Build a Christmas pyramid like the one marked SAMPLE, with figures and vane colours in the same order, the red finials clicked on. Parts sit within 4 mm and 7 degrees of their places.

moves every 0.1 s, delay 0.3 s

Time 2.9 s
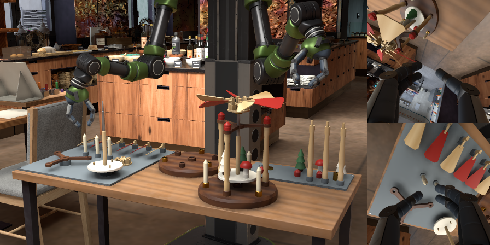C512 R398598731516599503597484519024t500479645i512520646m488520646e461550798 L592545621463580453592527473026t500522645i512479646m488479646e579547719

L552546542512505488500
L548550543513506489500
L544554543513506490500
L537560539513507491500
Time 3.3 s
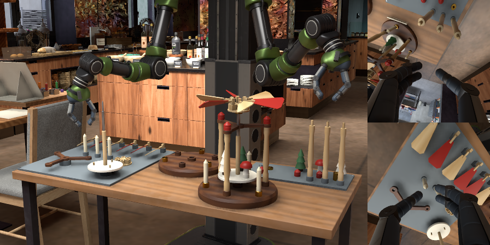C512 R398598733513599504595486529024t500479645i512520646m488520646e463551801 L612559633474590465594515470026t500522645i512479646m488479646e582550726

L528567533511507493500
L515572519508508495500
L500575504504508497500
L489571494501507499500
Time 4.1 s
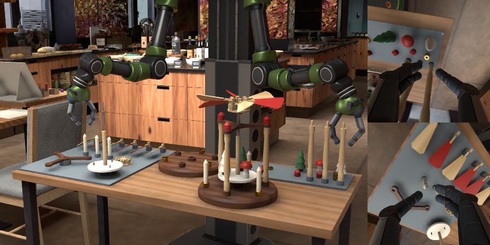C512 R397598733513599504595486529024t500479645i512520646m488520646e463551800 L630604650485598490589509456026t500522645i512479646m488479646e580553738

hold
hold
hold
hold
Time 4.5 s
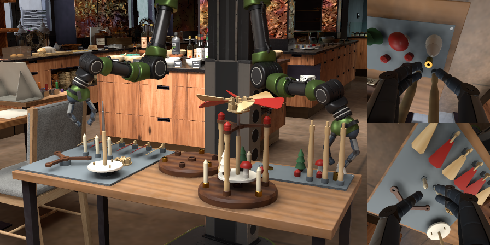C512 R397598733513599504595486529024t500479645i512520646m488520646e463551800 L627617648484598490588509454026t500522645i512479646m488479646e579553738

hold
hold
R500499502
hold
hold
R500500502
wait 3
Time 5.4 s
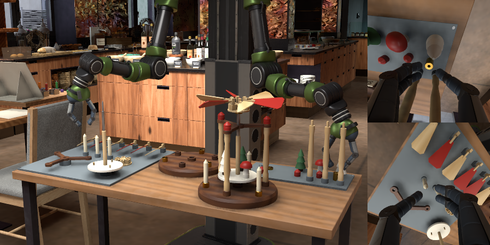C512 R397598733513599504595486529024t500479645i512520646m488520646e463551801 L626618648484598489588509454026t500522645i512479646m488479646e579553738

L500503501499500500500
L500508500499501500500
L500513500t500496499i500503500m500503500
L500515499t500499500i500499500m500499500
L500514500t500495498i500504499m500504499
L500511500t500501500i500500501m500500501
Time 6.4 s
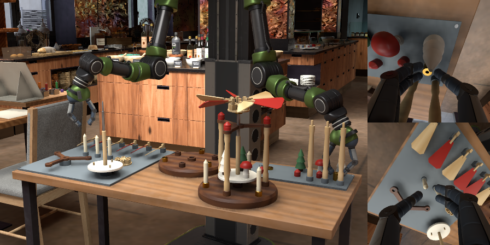C512 R398598733513599504595486529024t500479645i512520646m488520646e463551801 L626625647484598489588509453023t500520645i512480647m488480647e580553737

Lt500490500i500507500m500507500
Lt500498500i500502500m500502500
Lt500491497i500508498m500508498
Lt500485493i500513495m500513495
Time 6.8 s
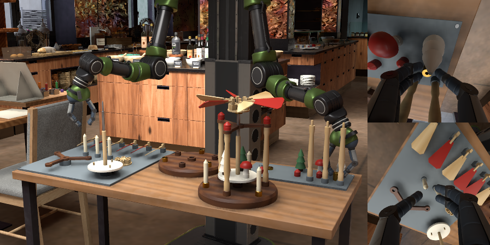C512 R397598733513599504595486529024t500479645i512520646m488520646e463551801 L626625647484598489588509453021t500520646i512482647m488482647e580553737

Lt500480490i500517493m500517493
Lm500514494
Lt500483492i500517493
Lt500484493
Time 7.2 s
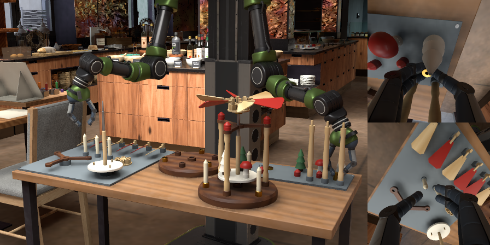C512 R398598733513599504595486529024t500479645i512520646m488520646e463551801 L626625647484598489588509453009t500513644i512486646m488488646e580553737

hold
hold
L499491501
L498483503
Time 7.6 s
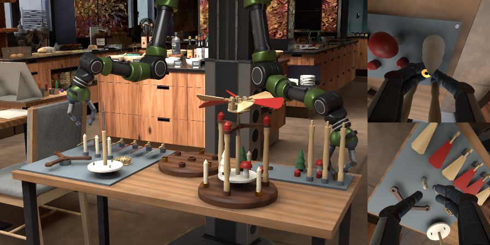C512 R397598733513599504595486529024t500479645i512520646m488520646e463551801 L626625647484598489588509453008t500512643i512486646m488488645e580553737

L492472511500501500500
L483464520501503502500
L471460531502505503500
L459459538503508504500
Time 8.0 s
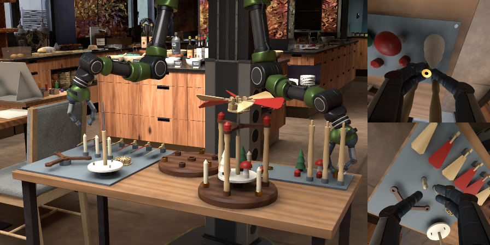C512 R398598733513599504595486529024t500479645i512520646m488520646e463551801 L626622648484598489588509453008t500512643i512486646m488488645e579553738

L447461539503509503500
L438464535503510503500
L432467532504510502500
L429469529504510501500
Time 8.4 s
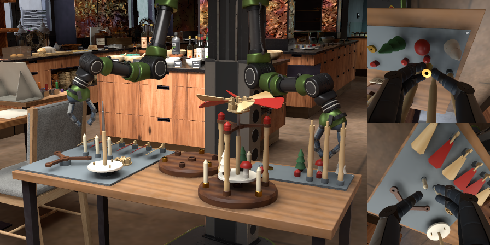C512 R398598733513599504595486529024t500479645i512520646m488520646e463551801 L616609657481598491585512448008t500512643i512486646m488488645e574555747

L427472528504510500500
L426476527503510500500
L424483525502510500500
L423489523502511500500
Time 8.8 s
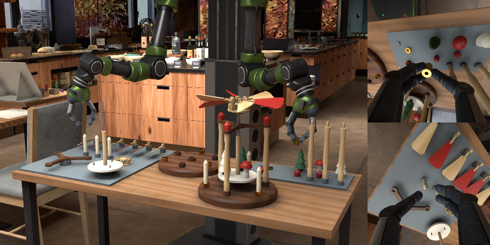C512 R397598733513599504595486529024t500479645i512520646m488520646e463551801 L594598668480598497578515439008t500512643i512486646m488488645e568555760

L421497521501512500500
L421504519500513500500
L421511518499514500500
L421516519498514501500
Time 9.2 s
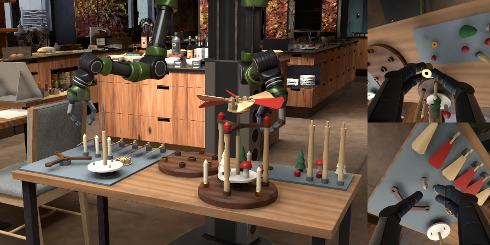C512 R397598733513599504595486529024t500479645i512520646m488520646e463551801 L565593677481598502569515430007t500512643i512487646m488488645e571554772

L422520521497515501500
L423522523497515501500
L425524523496515502500
L428527523496514502500
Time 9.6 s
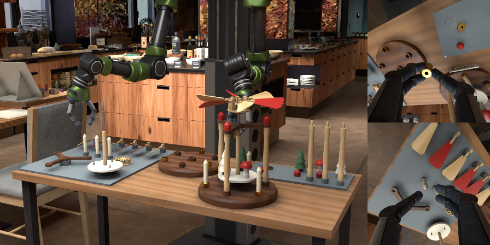C512 R397598733513599504595486529024t500479645i512520646m488520646e463551801 L539597682483598503558513419007t500512643i512487646m488488645e578553771

L436529520496513503500
L446529517497511503500
L462527513498508503500t500485494i500517492
L477523509499505502500
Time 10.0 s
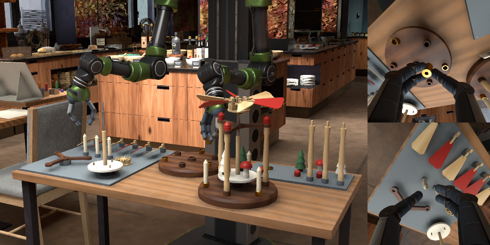C512 R397598733513599504595486529024t500479645i512520646m488520646e463551801 L518605689483598502545510411007t500512643i512487646m488488645e579554767

L489516505
hold
hold
hold
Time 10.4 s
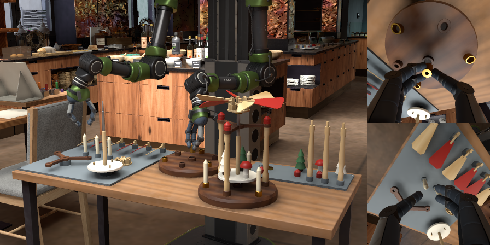C512 R397598733513599504595486529024t500479645i512520646m488520646e463551801 L506614693481598501537508407008t500513644i512487646m488489645e578555762

hold
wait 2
L500501501501500498500
L499503500502500493500
L498504500503500491500
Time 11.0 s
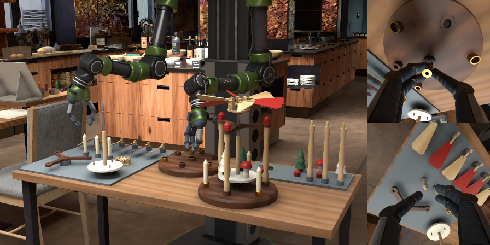C512 R397598733513599504595486529024t500479645i512520646m488520646e463551801 L505615693480598501537509407008t500513644i512487646m488489645e578555762

L498504500
L500505500
L501506501
L501506501
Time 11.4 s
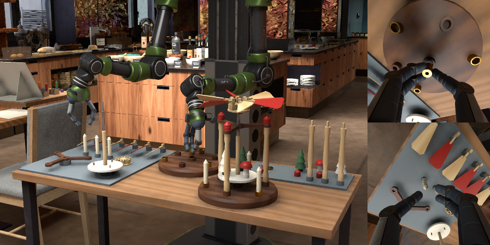C512 R397598733513599504595486529024t500479645i512520646m488520646e463551801 L505616693487599504537508408008t500513644i512487645m488489645e575555760

L501506501
L501507500
L501507500
L500507500
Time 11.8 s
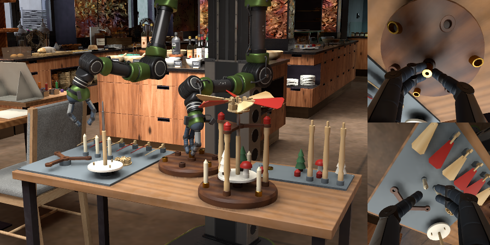C512 R397598733513599504595486529024t500479645i512520646m488520646e463551801 L505618693489599504537508408008t500513644i512487645m488489645e573555758

L500506501
hold
L501499501
hold
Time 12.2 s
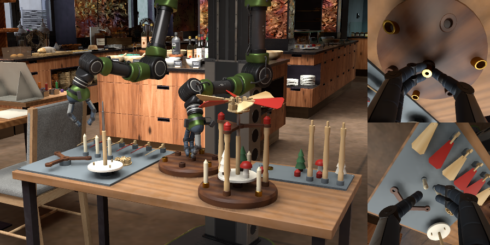C512 R397598733513599504595486529024t500479645i512520646m488520646e463551801 L505620693489599504537508408007t500513644i512487645m488489645e573555758

hold
hold
hold
hold
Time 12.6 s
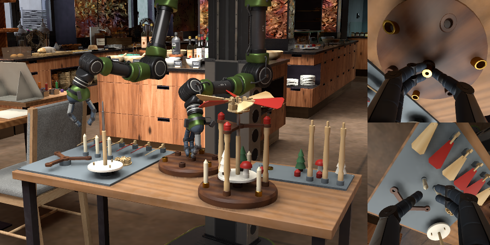C512 R397598733513599504595486529024t500479645i512520646m488520646e463551801 L505620693489599504537508408007t500513644i512487645m488489645e573555758

L500499501t500488495i500513495m500509497
Lt500496498i500504498m500503499
L500498501t500501500i500499500m500499500
Lt500502500i500498500m500498500
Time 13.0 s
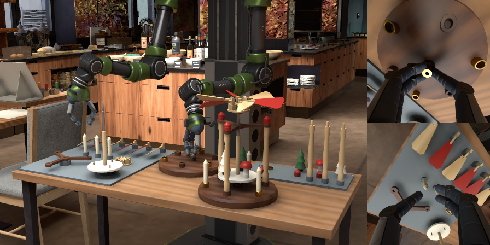C512 R397598733513599504595486529024t500479645i512520646m488520646e463551801 L505620693489599504537508408008t500513644i512487645m488489645e573555758

Lt500503500i500497500m500497500
L501496500t500504500i500496500m500496500
L501490500t500506500i500495500m500493500
L499482500t500505501m500494501
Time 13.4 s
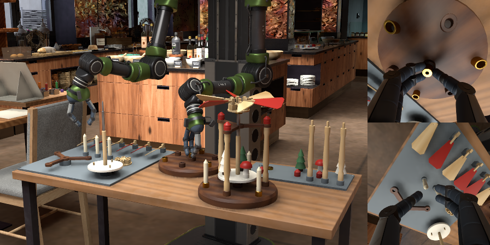C512 R397598733513599504595486529024t500479645i512520646m488520646e463551801 L505620693489599504537508408013t500516644i512484646m488487646e573555758

L491474496499501501500m500495501
L480468491499501502500t500502501i500498501m500497501
L461470483498501503500
L445475476498502505500t500501500
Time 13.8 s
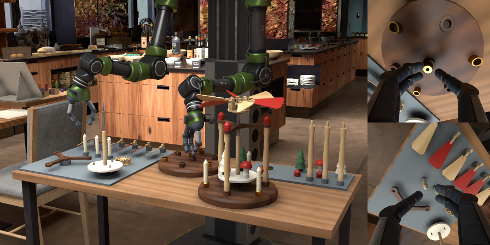C512 R397598733513599504595486529024t500479645i512520646m488520646e463551801 L504616693489599504537508408023t500521645i512480646m488481646e573555758

L433480473497502506500t500501500i500499500m500499500
L428481473497502506500
L427478474497502507500
L427475477497502507500
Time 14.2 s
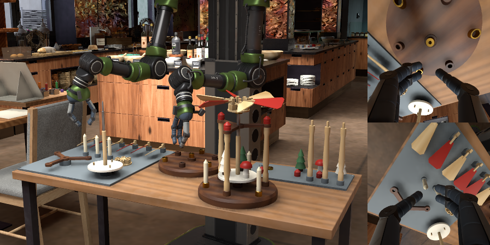C512 R397598733513599504595486529024t500479645i512520646m488520646e463551801 L491607687485599502535508407026t500522645i512478647m488479647e566555753

L428472479497502507500
L429471481497502507500
L435473484498502506500
L443477486498502506500
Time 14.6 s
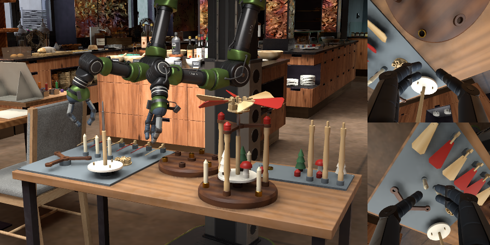C512 R397598733513599504595486529024t500479645i512520646m488520646e463551801 L463599677477597499532507406028t500523645i512478647m488478647e544550740

L456485490
L468491493
L482496496
hold
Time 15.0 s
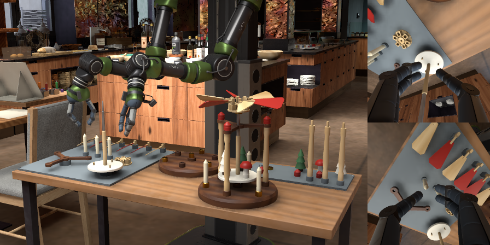C512 R397598733513599504595486529024t500479645i512520646m488520646e463551801 L444592673472596498530507405028t500523645i512478647m488478647e532544734

hold
hold
hold
hold
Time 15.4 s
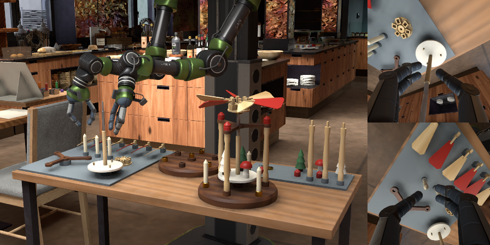C512 R397598733513599504595486529024t500479645i512520646m488520646e463551801 L438591671470595498530507405028t500523645i512478647m488478647e525540731

hold
L502500500
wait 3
L495501497
L489502495t500496500i500504500m500504500
L483504493t500495500i500505500m500505500
L481505493t500498500i500502500m500502500
L482505494t500493498i500505498m500506498
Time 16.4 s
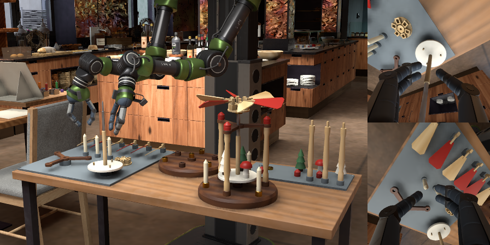C512 R397598733513599504595486529024t500479645i512520646m488520646e463551801 L438591671470595498530507405028t500523645i512478647m488478647e525540731

L485504495t500499500i500501500m500501500
L491502497t500493497i500506498m500506498
Lt500489495i500509497m500509497
Lt500502501i500499501m500499501
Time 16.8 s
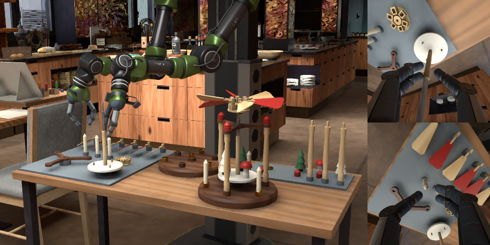C512 R397598733513599504595486529024t500479645i512520646m488520646e463551801 L431593668471596498530507405017t500517645i512483646m488483646e518534727

Lt500500501i500500501m500500501
Lt500492497i500506498m500506498
Lt500479490i500516493m500517493
Lt500479489i500517492m500517492
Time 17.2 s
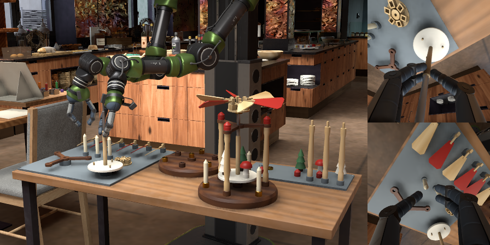C512 R397598733513599504595486529024t500479645i512520646m488520646e463551801 L429594667470595498530507405009t500513643i512487645m488487645e516533727

Lt500483491i500516493m500515493
Lt500483491i500517493
Lm500514494
hold
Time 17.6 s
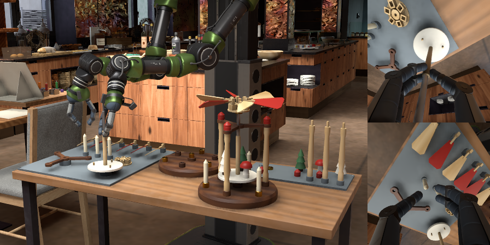C512 R397598733513599504595486529024t500479645i512520646m488520646e463551801 L429594667470595498530507405001t500508642i512489645m488491644e516533727

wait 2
L501493500
L501486500
L501480500
L503476501
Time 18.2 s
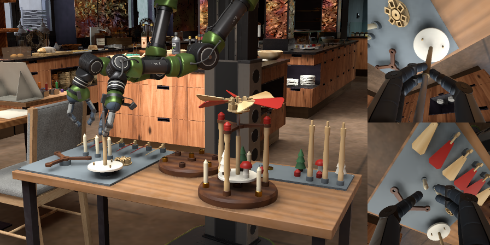C512 R397598733513599504595486529024t500479645i512520646m488520646e463551801 L429594667470596498530507405001t500508642i512489645m488491645e516533727

L512474502500499500500
L525475503
L545484506500497500500i500518492m500514494
L562494510500497500500
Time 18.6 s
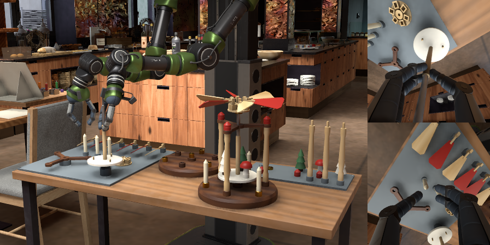C512 R397598733513599504595486529024t500479645i512520646m488520646e463551801 L429588667470595498530507405001t500508642i512489645m488491645e517533727

L573501515500496500500
L577502518500496500500
L577500522500496500500
L576497524500496500500
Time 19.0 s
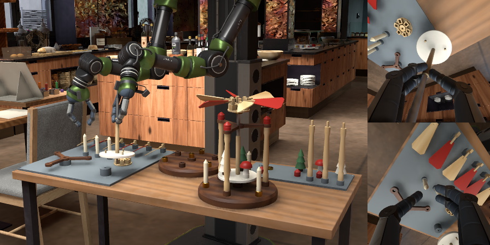C512 R397598733513599504595486529024t500479645i512520646m488520646e463551801 L444583669470595497533507406000t500508642i512489645m488492645e526540730

L575493527500497500500
L574490529500497499500
L572487531500497499500
L569485532500497500500
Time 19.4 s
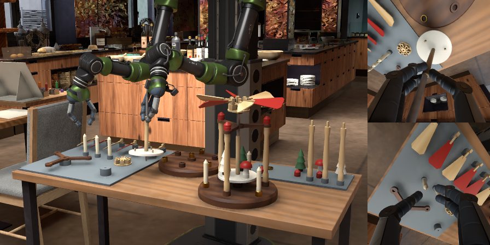C512 R397598733513599504595486529024t500479645i512520646m488520646e463551801 L472582677470595495537507407000t500508642i512489645m488492645e551552743

L562487530500497500500
L552490527
L539498520501498499500
L526504514t500484492i500519491m500514493
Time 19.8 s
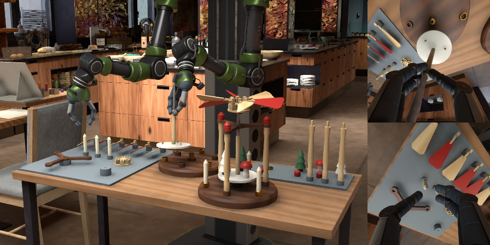C512 R397598733513599504595486529024t500479645i512520646m488520646e463551801 L492579686470595494540507409000t500508642i512489645m488492645e565555752

L514505508
L507503504500500500500
hold
hold
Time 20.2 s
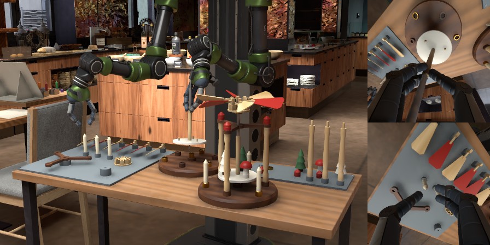C512 R397598733513599504595486529024t500479645i512520646m488520646e463551801 L505578693471595494542507409000t500508642i512489645m488492645e578555762

hold
L500501501505500499500
L499502501510501498500
L499502501
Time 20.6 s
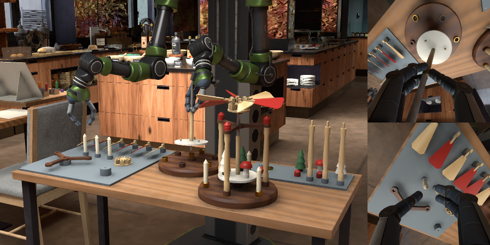C512 R397598733513599504595486529024t500479645i512520646m488520646e463551801 L506579693470595494542507409000t500508642i512489645m488492645e578554762

L500502501
L501501501
L501500501501500500500
L501499501
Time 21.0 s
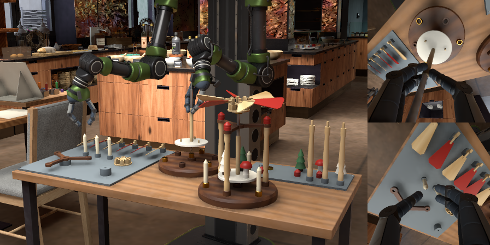C512 R397598733513599504595486529024t500479645i512520646m488520646e463551801 L505580693472596502541514410000t500508642i512489645m488492645e575555760

hold
hold
hold
hold
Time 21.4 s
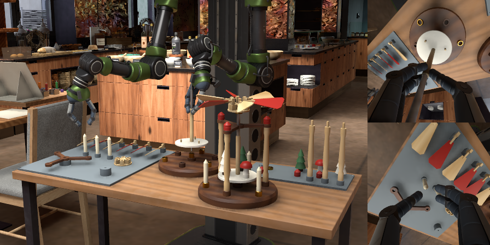C512 R397598733513599504595486529024t500479645i512520646m488520646e463551801 L505580693472596503541515410000t500508642i512489645m488492645e575555760

hold
L500501500
L500502500500501500500
L500503500
L501503501
L501504501
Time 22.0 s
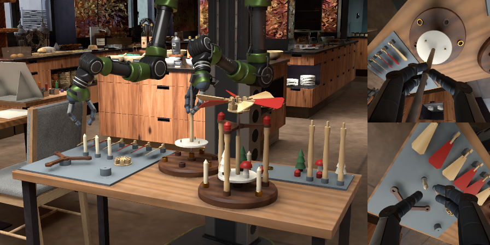C512 R397598733513599504595486529024t500479645i512520646m488520646e463551801 L505580693472596503541515410000t500508642i512489645m488492645e575555760

L501505501
L501506501
L501507501
L501507501
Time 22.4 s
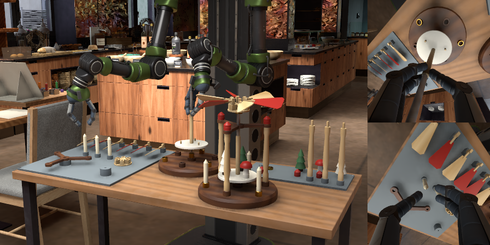C512 R397598733513599504595486529024t500479645i512520646m488520646e463551801 L505582693472596504540515410000t500508642i512489645m488492645e575555760

L501507501
L501507501t500484493i500520490
L501507501
L501506501
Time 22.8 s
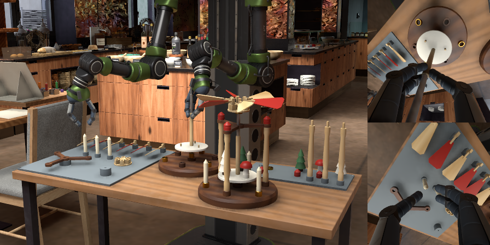C512 R397598733513599504595486529024t500479645i512520646m488520646e463551801 L505584693472596504540515410000t500508642i512489645m488492645e575555761

L501506501
L501507501
L501506501
hold
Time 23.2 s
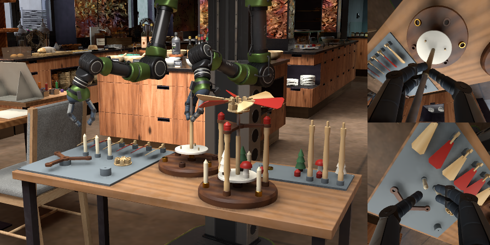C512 R397598733513599504595486529024t500479645i512520646m488520646e463551801 L505587693472596504540515410000t500508642i512489645m488492645e576555761

L501499501
hold
hold
hold
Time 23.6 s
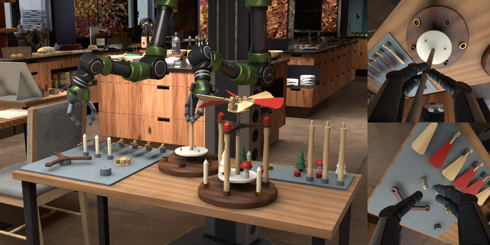C512 R397598733513599504595486529024t500479645i512520646m488520646e463551801 L505588693472596503540515410000t500508642i512489645m488492645e577555762

hold
hold
R500506499 L500500500t500487494i500517492m500511495
R499512497 L500501500t500495498i500506497m500504498
R499518496499500501500i500499500m500499500 Lt500501500i500499500m500499500
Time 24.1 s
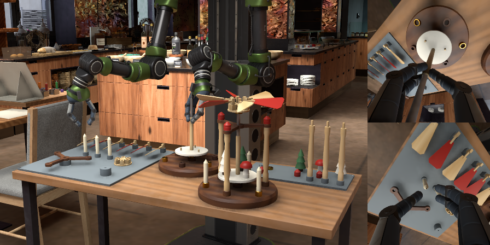C512 R397598733513599504595486529024t500479645i512520646m488520646e463551801 L505588693472596504540515410000t500508642i512489645m488492645e577555762

R499518496 L500502501t500502500i500498500m500498500
R500513498 Lt500503500i500497500m500497500
L501502502t500504500i500496500m500496500
R501502500 L501501502t500511502i500491501m500489501
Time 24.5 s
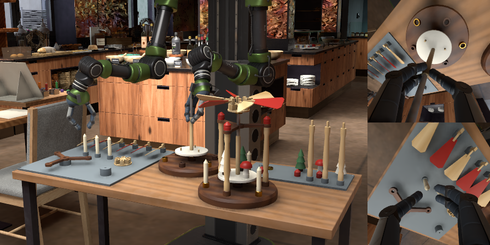C512 R397603732513599504595487529024t500479645i512520646m488520646e463551800 L505588693472596503540515410003t500509643i512488645m488490645e576555761

L502499502t500512502i500490501m500488501
L507496505t500509502i500494501m500492501
L514493508
L527489513500499500500
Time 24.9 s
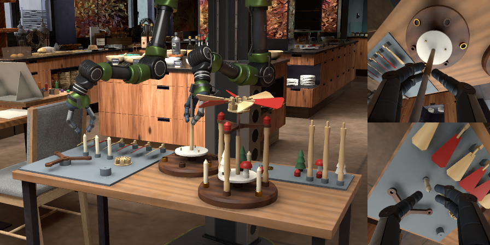C512 R397605732512599504595487529024t500479645i512520646m488520646e463551800 L505589693472596504540515410016t500516644i512482646m488484646e577555762

L539487514500497499500t500503500i500498500m500498500
L552489502501488497500
L561494487502479495500m500498500
L564499471502470494500
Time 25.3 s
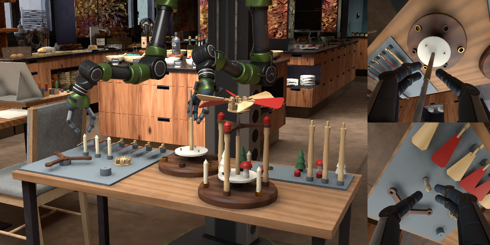C512 R397605731512599504595487529024t500479645i512520646m488520646e463551800 L510586696472596503541515410027t500522645i512478646m488478646e580554764

L564503463503466494500
L563505458502463494500
L564506457502462494500
L565506458502462494500
